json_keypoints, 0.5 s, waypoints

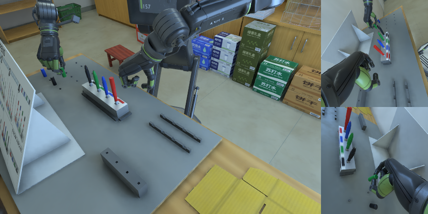R 432 -288 926, 1 1 -100, 91 42 1, 3, tips 18 33 106, 18 58 108, 6 45 63, -10 43 56, -22 42 51. L 521 79 985, -1 0 -100, -3 100 0, 10, tips 17 -29 107, 18 -65 108, 7 -44 74, -10 -40 66, -22 -39 60. Base. Camera 981 314 1361, -71 -26 -66, -32 95 -3
{"right": {"points": [430.6, -289.1, 1046.0, 421.2, -293.2, 925.9, 442.2, -283.5, 926.2], "thumb": [18.1, 33.3, 106.1], "index": [18.2, 58.3, 108.1], "middle": [6.4, 44.6, 62.9], "ring": [-10.2, 43.4, 55.8], "little": [-21.9, 41.8, 51.0]}, "left": {"points": [521.3, 79.2, 1105.5, 520.2, 94.1, 985.5, 520.9, 64.3, 985.5], "thumb": [17.2, -29.5, 106.7], "index": [17.6, -64.6, 108.0], "middle": [6.5, -44.0, 74.5], "ring": [-10.2, -39.7, 66.4], "little": [-21.7, -38.6, 59.8]}, "base": [0.0, 0.0, 0.000]}

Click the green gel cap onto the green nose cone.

{"right": {"points": [439.3, -163.6, 1122.7, 433.4, -166.4, 1002.5, 449.1, -154.0, 1003.1], "thumb": [18.5, 38.5, 103.5], "index": [19.4, 51.2, 105.2], "middle": [6.5, 44.6, 62.8], "ring": [-10.3, 43.7, 55.6], "little": [-21.3, 41.0, 51.3]}, "left": {"points": [521.9, 79.4, 1105.1, 520.7, 94.3, 985.1, 521.5, 64.6, 985.1], "thumb": [17.3, -29.3, 106.7], "index": [17.6, -64.6, 107.9], "middle": [6.5, -44.0, 74.6], "ring": [-10.2, -39.8, 66.5], "little": [-21.2, -39.1, 59.4]}, "base": [-0.1, 0.0, 0.000]}
